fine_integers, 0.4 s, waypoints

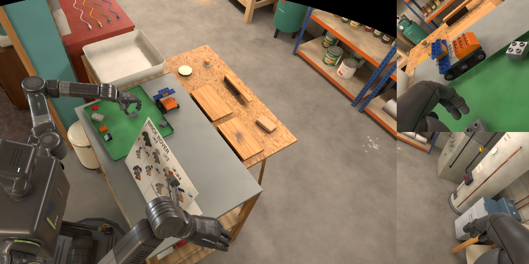R 603 -172 446, 0 0 -100, 100 0 0, 96, tips 15 -12 123, 21 106 124, 4 106 125, -13 107 122, -28 104 102. L 280 608 53, 0 0 -100, -79 -62 0, 45, tips 15 -17 124, 24 -77 125, 6 -77 125, -10 -40 66, -22 -39 59. Base. Camera 531 -422 1298, 6 58 -81, 100 -3 6
60291,-17154,44637,-22198,-22203,1,9600,1495,-1203,12307,2111,10563,12425,395,10632,12533,-1254,10667,12163,-2815,10435,10223,28026,60821,5278,28255,-13708,-58,4535,1525,-1655,12404,2350,-7676,12543,627,-7704,12539,-989,-4018,6599,-2171,-3911,5949,0,0,0

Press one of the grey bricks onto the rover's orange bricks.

60292,-17148,44635,-22196,-22200,-2,9600,1492,-1200,12307,2112,10562,12425,393,10631,12533,-1256,10666,12164,-2816,10434,10224,28005,60824,3136,28256,-13709,-61,4552,1540,-1636,12404,2354,-7720,12544,623,-7719,12540,-992,-4025,6678,-2128,-3838,5953,4,0,-1
